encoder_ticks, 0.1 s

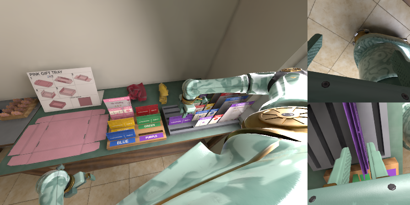R joints 51 80 -74 119 95 -83 -3, 333 -390 916, 0 0 -100, -93 37 0, 27. L joints 1 5 -1 95 41 -111 38, 346 264 736, 0 0 -100, 0 -100 0, 110. Torso joints 398. Base. Head -32 48. Camera 113 -42 1434, 57 -35 -74, -53 -85 0
2631,2962,1209,3399,3124,1099,2009,27,2057,2108,2034,3128,2518,783,2478,110,398,0,0,2048,1684,2594

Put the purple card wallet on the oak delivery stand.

2614,2949,1201,3382,3097,1123,2002,27,2057,2108,2034,3128,2518,783,2478,110,398,0,0,2048,1684,2594
